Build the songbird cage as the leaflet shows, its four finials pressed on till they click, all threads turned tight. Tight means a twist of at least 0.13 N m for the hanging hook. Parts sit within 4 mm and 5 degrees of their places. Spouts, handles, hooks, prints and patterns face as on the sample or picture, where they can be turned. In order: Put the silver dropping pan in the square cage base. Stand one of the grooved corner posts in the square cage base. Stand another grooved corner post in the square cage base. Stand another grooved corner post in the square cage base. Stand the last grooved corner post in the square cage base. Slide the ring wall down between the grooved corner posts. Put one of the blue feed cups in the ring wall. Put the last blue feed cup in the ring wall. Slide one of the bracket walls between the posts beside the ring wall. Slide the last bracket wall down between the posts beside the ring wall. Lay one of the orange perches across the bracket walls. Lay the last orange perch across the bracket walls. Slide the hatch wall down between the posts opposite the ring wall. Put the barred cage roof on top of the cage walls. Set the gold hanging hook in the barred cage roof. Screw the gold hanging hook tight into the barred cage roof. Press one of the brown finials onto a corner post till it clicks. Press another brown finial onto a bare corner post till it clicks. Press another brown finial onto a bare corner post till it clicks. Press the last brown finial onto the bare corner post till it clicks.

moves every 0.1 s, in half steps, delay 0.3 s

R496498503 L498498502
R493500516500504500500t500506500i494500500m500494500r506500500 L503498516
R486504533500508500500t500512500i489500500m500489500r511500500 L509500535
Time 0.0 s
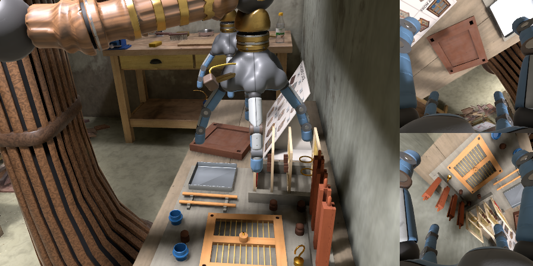C527 R522584409500600500507500600195t500390679i609500679m500609679r391500679e420519391 L521600546500600500493500400195t500610679i610500679m500390679r390500679e419537524

R476508555500514500500t500511500i489500500m500489500r511500500 L515500560
R469510571500518500500t500508500i489500500m500489500r511500500 L524498583
R466514578500520500500t500506500i489500500m500489500r511500500 L529498598
R466514580500522500500t500505500i489500500m500489500r511500500 L531500602
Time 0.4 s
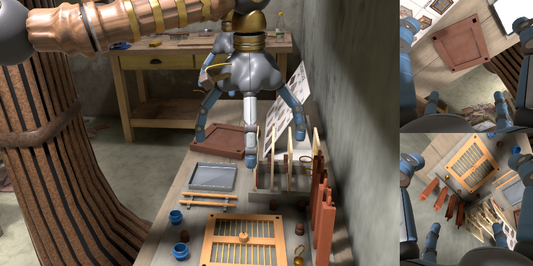C527 R520586415500600500513500599178t500401679i599500679m500599679r401500679e418523393 L523600553500600500493500400195t500610679i610500679m500390679r390500679e423538527

R466516580500522500500t500506500i489500500m500489500r511500500 L531500600
R466516578500522502500t500507500i489500500m500489500r511500500 L531498600
R464514578500522502500t500508500i489500500m500489500r511500500e495526527 L529498602
R464514580500522500500t500508500i489500500m500489500r511500500e501506508 L529500602
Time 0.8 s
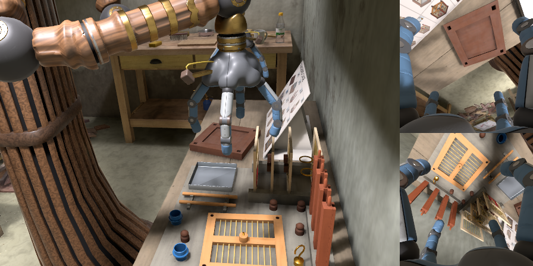C527 R512590434501600500531500595154t500410679i584500679m500584679r416500679e414532400 L531600577499600500493500400195t500610679i610500679m500390679r390500679e435540534

R464514580500520500500t500509500i489500500m500489500r511500500e502510512 L529500602
R464514580500520502500t500509500i489500500m500489500r511500500e508508511 L531498602
R464514580500520502500t500509500i488500500m500488500r512500500e510508510 L531498602
R466514578500522500500t500509500i488500500m500488500r512500500e504518524 L531498602
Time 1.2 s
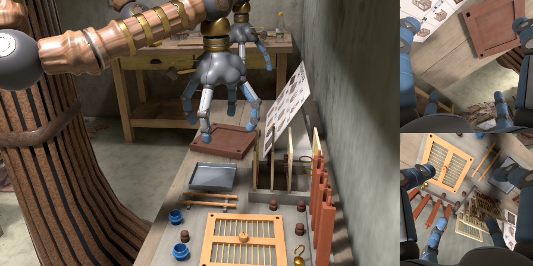C527 R506593449501600499545500589133t500420679i572500679m500572679r428500679e412537404 L538600596499600500493500400195t500610679i610500679m500390679r390500679e448540544

R466514580502522500500t500510500i488500500m500488500r512500500e510514521 L531498602
R464514580502520502500t500511500i487500500m500487500r513500500e515508515 L529498600
R464516578500520502500t500512500i487500500m500487500r513500500e512520530 L529500600
R464514580500522500500t500512500i487500500m500487500r513500500 L531498600
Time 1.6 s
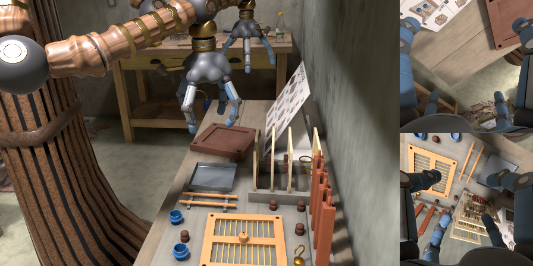C527 R498596466501600500559500581106t500432679i558500679m500558679r442500679e413540408 L545600618499600500493499400195t500610679i610500679m500390679r390500679e462537556

R464514580500522500500t500513499i487500499m500487499r513500499 L531498602
R466514580500520500500t500513499i487500499m500487499r513500499 L531498602e558468572
R466514578500520500500t500513500i487500500m500487500r513500500 L530498596e554466571
R465514576502520500500t500512500i489500500m500489500r511500500 L529498588
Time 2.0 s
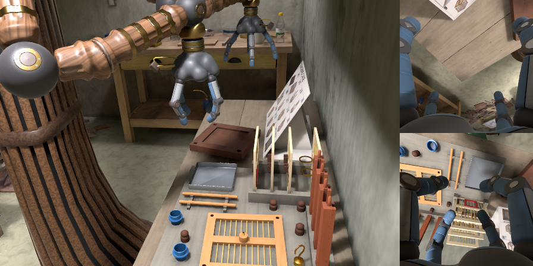C527 R490600485500600500573500568071t500449679i540500679m500540679r460500679e413546416 L553600643499600500493499400195t500610679i610500679m500390679r390500679e475532571

R471512562502518502500t500512500i495500500m500495500r505500500 L522498571
R478510545500512502500t500512500i496500500m500496500r504500500 L515496550
R486506525500508500500t500503499i494500498m500494498r506500498 L509496527
Rt500511494i478500490m500478490r522500490
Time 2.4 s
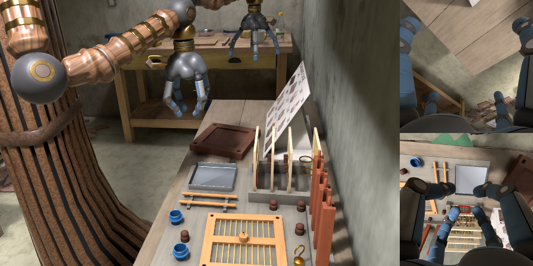C527 R485603499500600500581500558046t500463679i529500679m500529679r471500679e411553427 L558600660499600499493499400195t500610679i610500679m500390679r390500679e485525586

Rt500504500i499500500m500499500r501500500
R497498496t500508497i491500495m500491495r509500495
Rt500516492i481500487m500481487r519500487
Rt500498502i508500503m500508503r492500503
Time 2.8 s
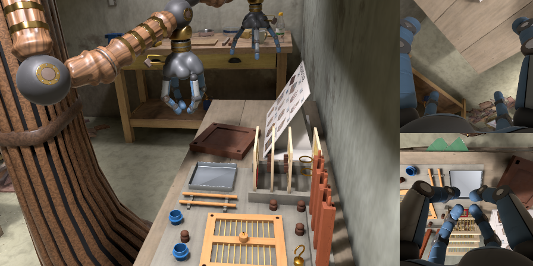C527 R483604502500600500583500555022t500475676i516500674m500516674r484500674e411554429 L560600663499600500493500400195t500610679i610500679m500390679r390500679e486524589

Ri515500508m500515508r485500508
L496498499
R496498499 L496496499
L496496499
